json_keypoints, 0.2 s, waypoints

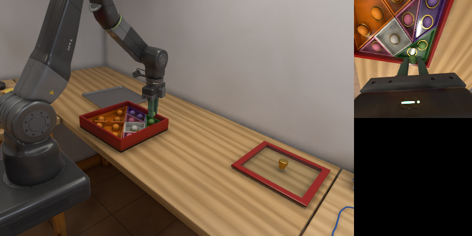R 523 -1 91, 0 1 -100, 94 34 1, 23. Base. Camera -121 -704 538, 67 59 -44, 69 -72 9
{"arm": {"points": [522.2, -1.6, 211.4, 502.3, -8.4, 91.3, 542.8, 6.4, 91.5]}, "base": [0.0, 0.0, 0.000]}

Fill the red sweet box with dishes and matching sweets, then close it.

{"arm": {"points": [521.8, -3.5, 206.7, 502.2, -10.7, 86.6, 541.8, 3.9, 86.7]}, "base": [0.0, -0.1, 0.000]}
